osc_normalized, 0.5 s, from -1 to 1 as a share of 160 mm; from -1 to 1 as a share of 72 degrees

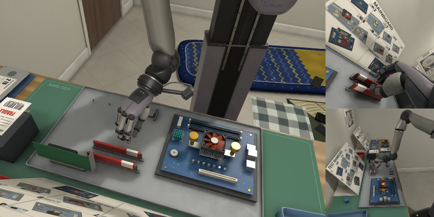R 478 -398 886, 32 -17 -93, 73 -58 36, 17, tips 13 25 105, 20 54 105, 5 54 105, -8 34 56. Base. Camera 832 -347 1361, -69 4 -73, 0 100 6

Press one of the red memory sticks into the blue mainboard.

[0.000, -0.157, -0.071, 0.021, 0.109, 0.218, 0.59, 0.000, 0.000, 0.000, 0.000, 0.000, 0.000, 0.000, 0.000, 0.000, 0.000, 0.000, 0.000, 0.000, 0.000, 0.000]
